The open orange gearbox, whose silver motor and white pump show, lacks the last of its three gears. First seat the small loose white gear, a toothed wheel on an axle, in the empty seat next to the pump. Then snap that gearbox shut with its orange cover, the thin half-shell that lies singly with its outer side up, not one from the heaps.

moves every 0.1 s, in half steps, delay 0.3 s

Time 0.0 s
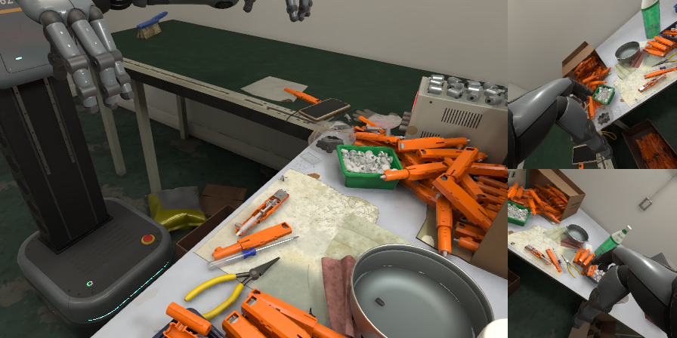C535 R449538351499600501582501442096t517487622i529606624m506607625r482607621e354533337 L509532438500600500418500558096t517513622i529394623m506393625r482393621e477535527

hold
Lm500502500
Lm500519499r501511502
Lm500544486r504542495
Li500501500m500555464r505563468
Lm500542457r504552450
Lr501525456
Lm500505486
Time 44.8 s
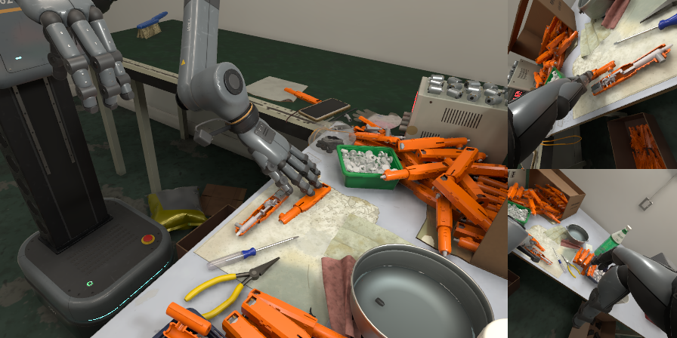C535 R449538351499600501582501442096t517487622i529606623m506607625r482607621e354533337 L508606395496596527404488527028t559397574i533357597m506347602r478356597e470504463

L500496500i500501500
L501478498i500501500
L503464497499502502500i500500499
L507464498492506497500
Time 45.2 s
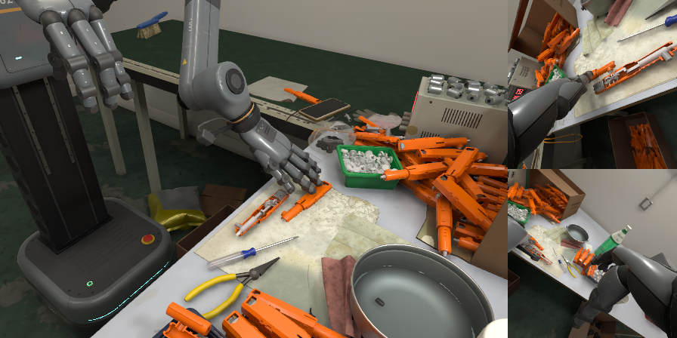C535 R449538351499600501582501442096t517487622i529606624m506607625r482607621e354533337 L508606395496596527404488527028t559397574i533357597m506347602r478356597e470504463

L516470497487510494500e517492537
L523480495482514492500e523500546
L527490494478516490500e524506548
L525492494476518490500e525514551
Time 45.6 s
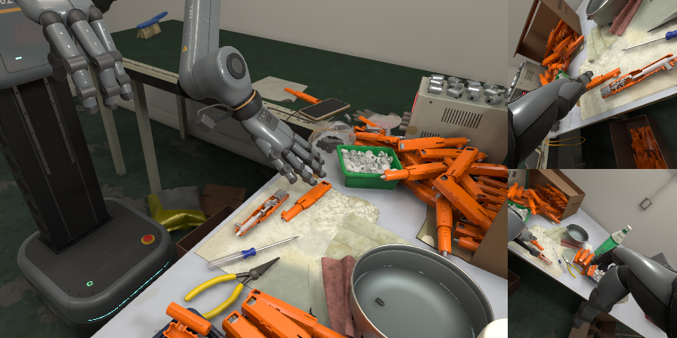C535 R449538351499600501582501442096t517487622i529606624m506607625r482607621e354533337 L509598394499597523406492532026t559397574i533360600m506348602r478356597e471501468

L525492494476518490500e522516548
L525490494476518490500
L525492494478516490500
L527494494477516492500
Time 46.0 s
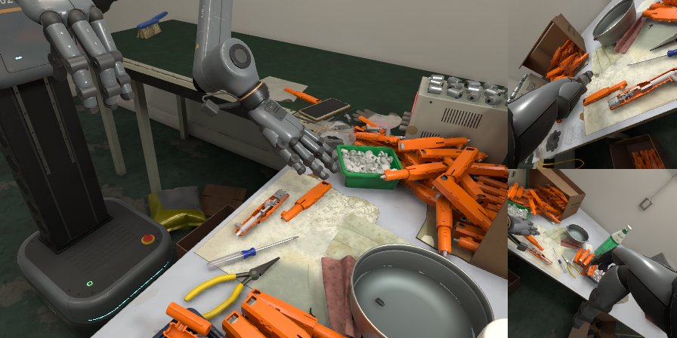C535 R449538351499600501582501442096t517487622i529606624m506607625r482607621e354533337 L516596392509599505411505545026t559397574i533360600m506348602r478356597e476503479

L523496495479516493500
L513498498
L504498499496502499500
hold
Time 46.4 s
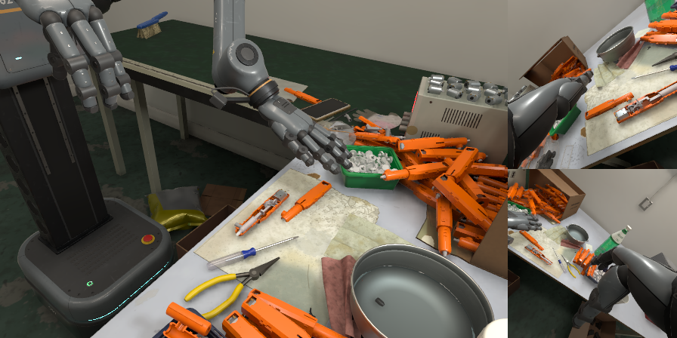C535 R449538351499600501582501442096t517487622i529606623m506607625r482607621e354533337 L521595390515598487418519554026t559397574i533360600m506348602r478356597e479507488

hold
Lt501500500i500498497
Lt512509505i500504504m500512511r500503503
Lt522534521i498516514m500555524r503530520
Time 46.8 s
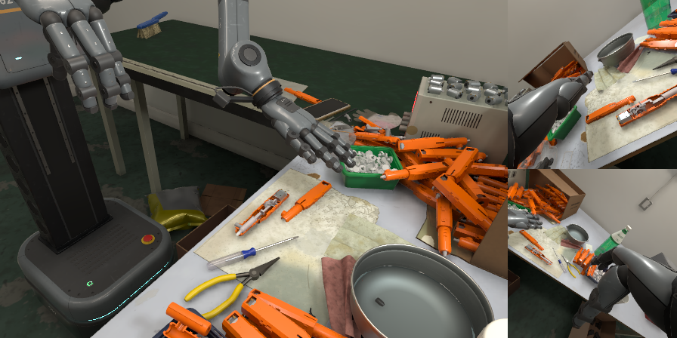C535 R449538351499600501582501442096t517487622i529606624m506607625r482607621e354533337 L522594390515598486418520554026t559397574i533360600m506348602r478356597e480508488

Lt511564539i497527520m500595502r507579515
Lt477586545i497528517m500589466r508596476
Lt443581530m500553451r505569449
Lt445556511m500516467
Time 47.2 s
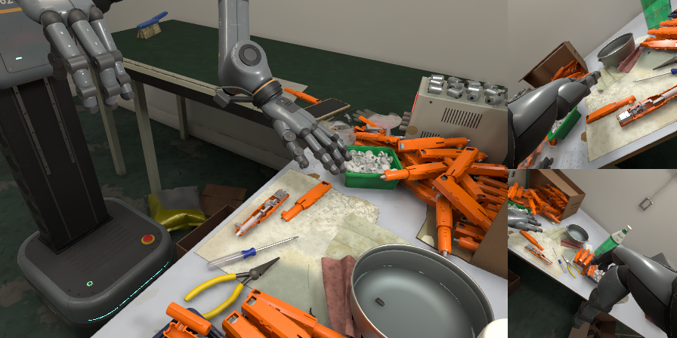C535 R449538351499600501582501442096t517487622i529606624m506607625r482607621e354533337 L522594390515598486418520554020t579426593i531376615m506403625r482390618e480508488

Lt469530499
Lt487513497m500501496
Lt493515494i500501500
Lt496502499
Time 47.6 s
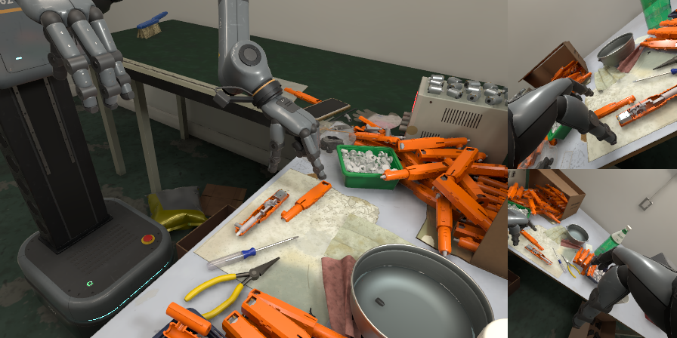C535 R449538351499600501582501442096t517487622i529606624m506607625r482607621e354533337 L522594390515598486418520554065t523507624i529395624m506456576r487459568e480508488

Lt499490502
Lt501481505
Lt503470506
Lt505463504
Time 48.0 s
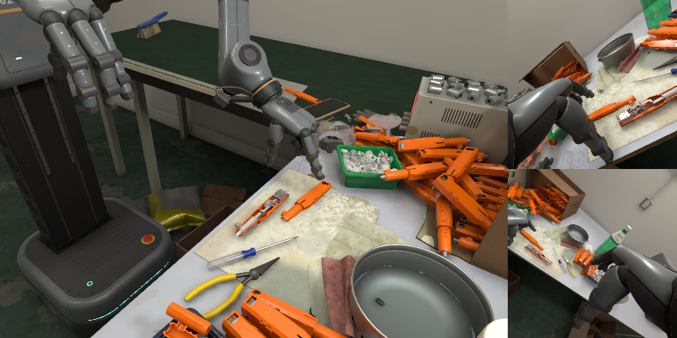C535 R449538351499600501582501442096t517487622i529606623m506607625r482607621e354533337 L522594390515598486418520554069t517514621i528400625m506456575r487459567e480508488

Lt504469502
Lt504475498
Lt502483497
Lt502488497
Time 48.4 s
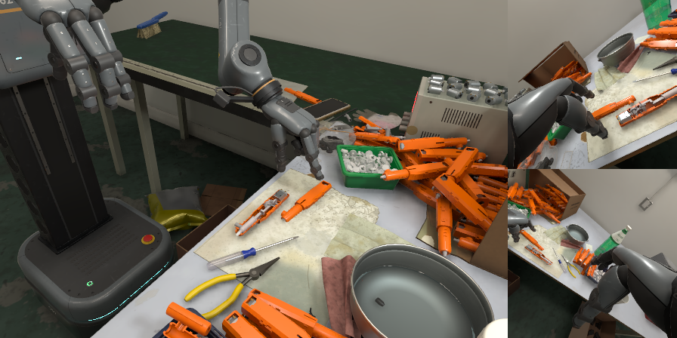C535 R449538351499600501582501442096t517487622i529606624m506607625r482607621e354533337 L522594390515598486418520554031t522476628i528400625m506456575r487459567e480508488

Lt501491496
Lt501492496
Lt501493496
L501502498t501497498
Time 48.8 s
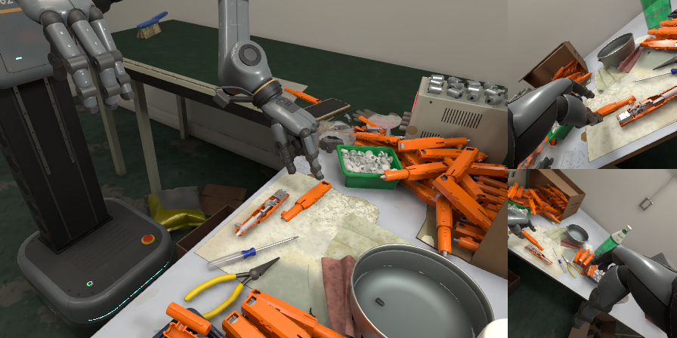C535 R449538351499600501582501442096t517487622i529606624m506607625r482607621e354533337 L522594390515598486418520554012t524457624i528400625m506456575r487459567e480508488

L503510497t501496498
L506518496t501496498
L508520496
L508520496
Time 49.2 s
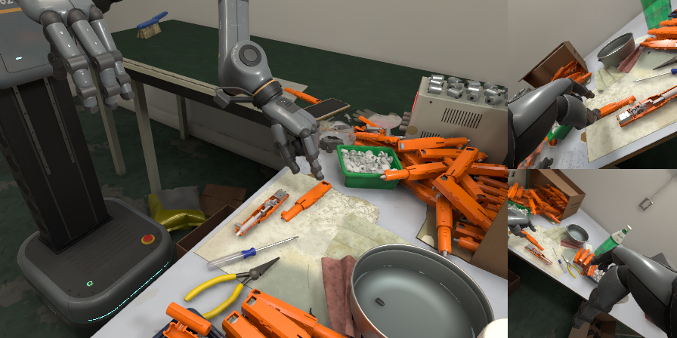C535 R449538351499600501582501442096t517487622i529606623m506607625r482607621e354533337 L522595389515598486418520554006t525451620i528400625m506456575r487459567e480509488

L506520494t500499499
L506518496
hold
L502502501t500499499
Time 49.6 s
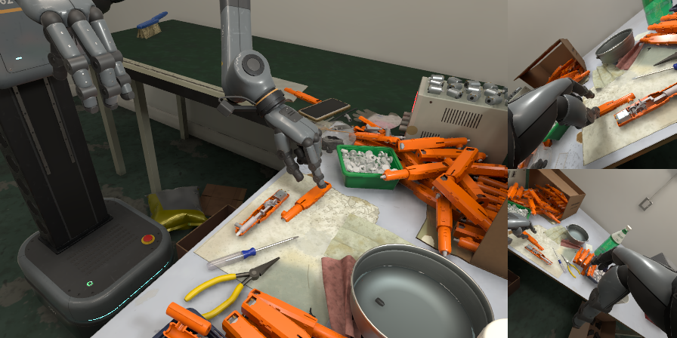C535 R449538351499600501582501442096t517487622i529606624m506607625r482607621e354533337 L524600388515598486418520554002t526447618i528400625m506456575r487459567e480512486

Lt500500499
L500500500
L500504500501502498500
L500516500501510498500
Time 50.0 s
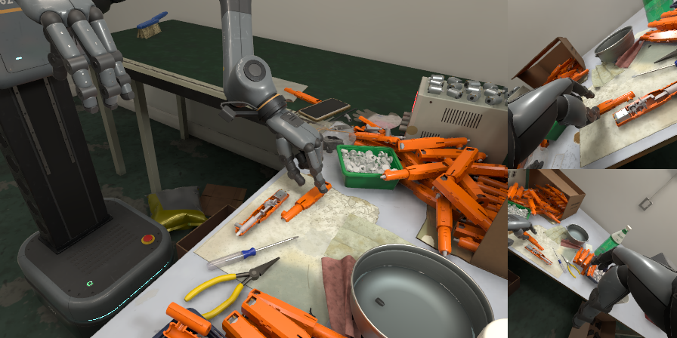C535 R449538351499600501582501442096t517487622i529606623m506607625r482607621e354533337 L524601388515598486418520554002t526447617i528400625m506456575r487459567e481514486

L500526500501512498500e503516499
L502526501501508498500t500501500
L500518500
L499508502
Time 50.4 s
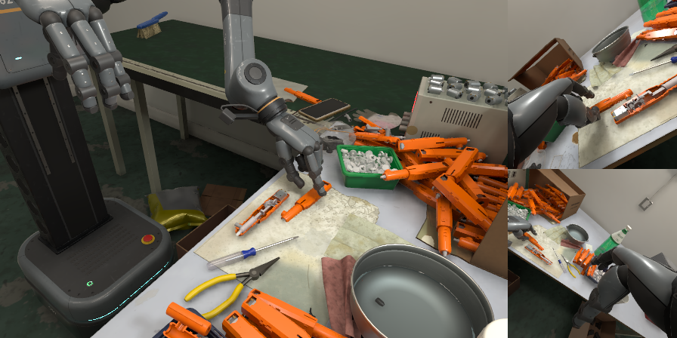C535 R449538351499600501582501442096t517487622i529606623m506607625r482607621e354533337 L524604388515598485422521558002t526447617i528400625m506456575r487459567e481516486

L500502500
L500500500
hold
hold
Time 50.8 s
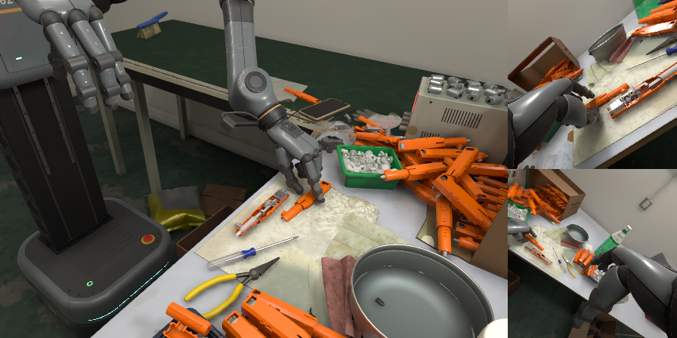C535 R449538351499600501582501442096t517487622i529606624m506607625r482607621e354533337 L524607388516598485423521560003t526448617i528400625m506456575r487459567e481518486

L500502500
L500504500
L500506500
L500506500
L500500500t499502501
Lt499506502
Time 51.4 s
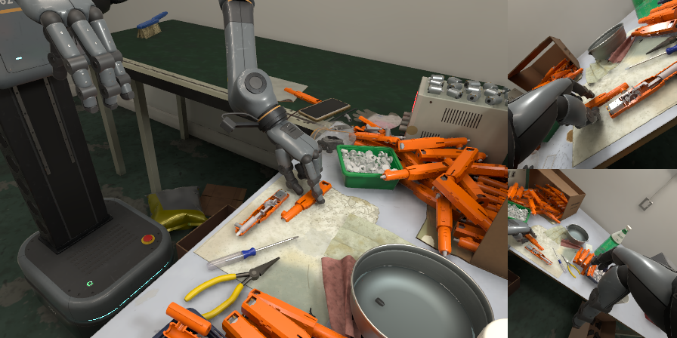C535 R449538351499600501582501442096t517487622i529606623m506607625r482607621e354533337 L524607388516598485423521560003t526448617i528400625m506456575r487459567e481518486

hold
Lt499506502
Lt499506502
Lt499505501
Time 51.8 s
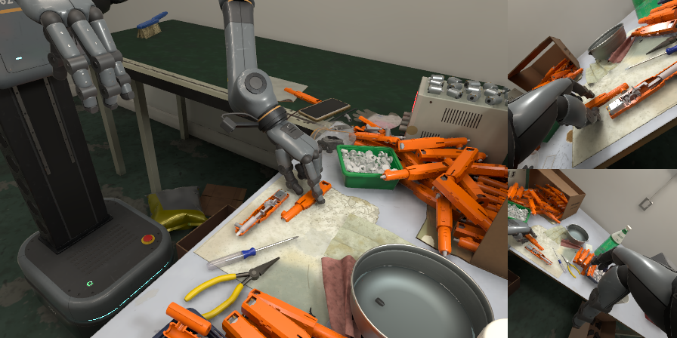C535 R449538351499600501582501442096t517487622i529606623m506607625r482607621e354533337 L524607388516598485423521560006t525451617i528400625m506456575r487459567e481518486

Lt500503501
L499502502t500498499
Lt500502502i499508502
Lt502488495
Li499508502
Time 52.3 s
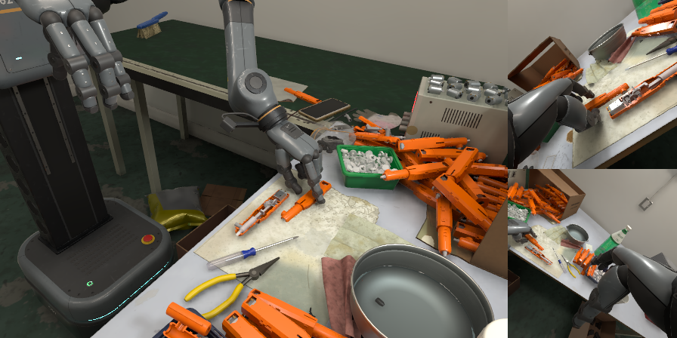C535 R449538351499600501582501442096t517487622i529606624m506607625r482607621e354533337 L524607388515598485423521560006t525451617i528400625m506456575r487459567e481518486

Lt502488494i499508501
Lt502487493i499508501
Lt502487492
hold
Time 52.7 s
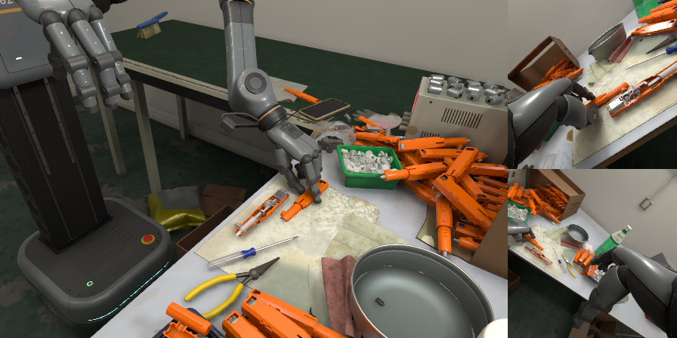C535 R449538351499600501582501442096t517487622i529606624m506607625r482607621e354533337 L524607388515598485423521560000t527442614i528407627m506456575r487459567e481518486

Lt501491494
Lt501495497
Lt500500499
hold
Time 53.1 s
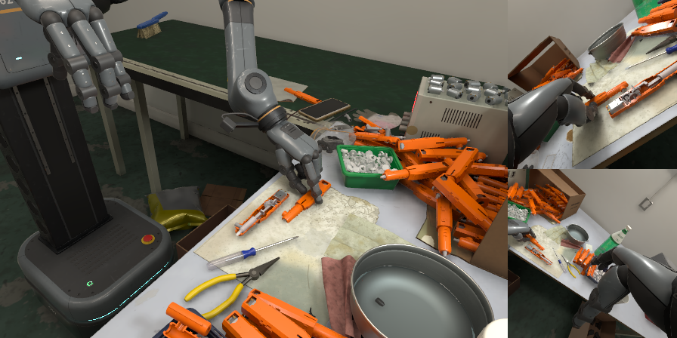C535 R449538351499600501582501442096t517487622i529606624m506607625r482607621e354533337 L524607388515598485423521560000t527438612i528404627m506456575r487459567e481518486

hold
L500488500
L500474500
L500466500
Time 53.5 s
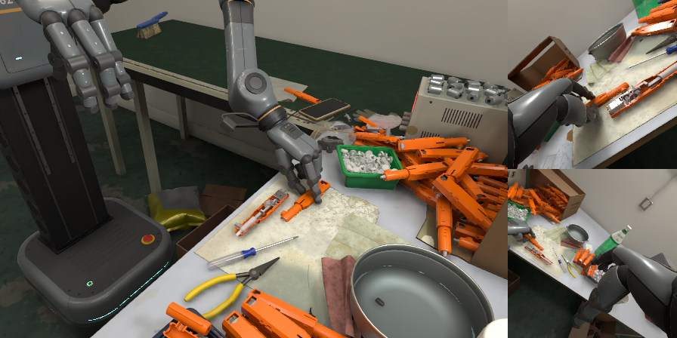C535 R449538351499600501582501442096t517487622i529606623m506607625r482607621e354533337 L524607388516598485423521560000t527442614i528407627m506456575r487459567e481518486

L500466500
L500478500
hold
L500500500
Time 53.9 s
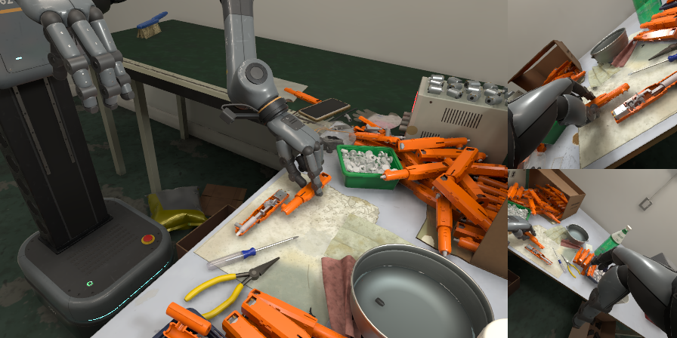C535 R449538351499600501582501442096t517487622i529606623m506607625r482607621e354533337 L524601388516598485423521560000t526443614i528408627m506456575r487459567e481514487

hold
L498500499
L472500488498496499500
L441502474496492499500e496500480
L426504464494492498500e495504471
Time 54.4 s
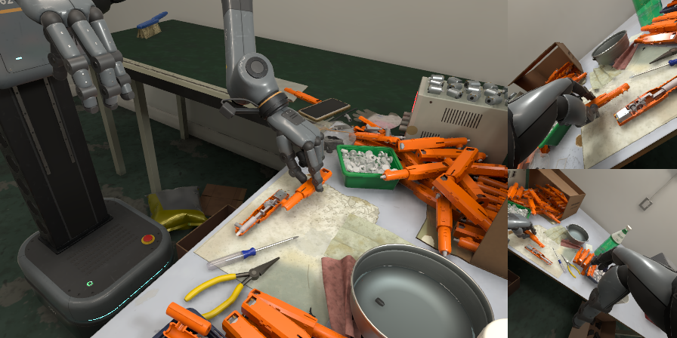C535 R449538351499600501582501442096t517487622i529606623m506607625r482607621e354533337 L524600388516598485423521560000t526443614i528408627m506456575r487459567e481513487

L426504464494492498500e494506468
L434506469496492499500e493506470
L447508476e493508470
L465508484e496504482
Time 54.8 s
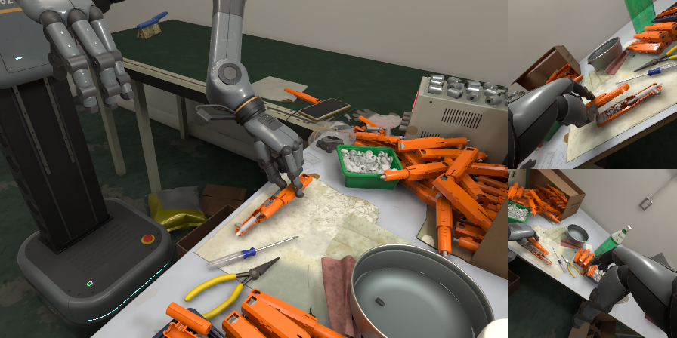C535 R449538351499600501582501442096t517487622i529606624m506607625r482607621e354533337 L510601381518597483419524554000t526443614i528408627m506456575r487459567e480514482

hold
L500500500
hold
hold
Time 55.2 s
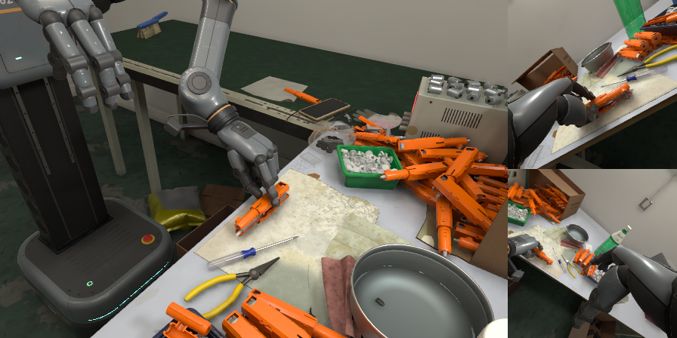C535 R449538351499600501582501442096t517487622i529606623m506607625r482607621e354533337 L502602378518597482419525552000t526443614i528408627m506456575r487459567e479515478

L500502500
L503504499498498499500
L502506501
L500508500
L500508500
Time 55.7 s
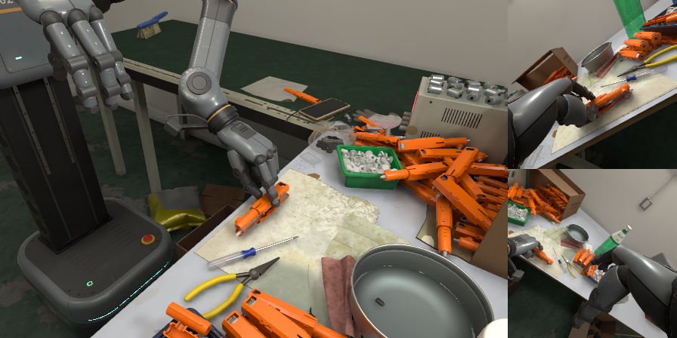C535 R449538351499600501582501442096t517487622i529606623m506607625r482607621e354533337 L502602378518597482418525552000t526443614i528408627m506456575r487459567e479515477

L500508500
L500508500
L500508500
hold
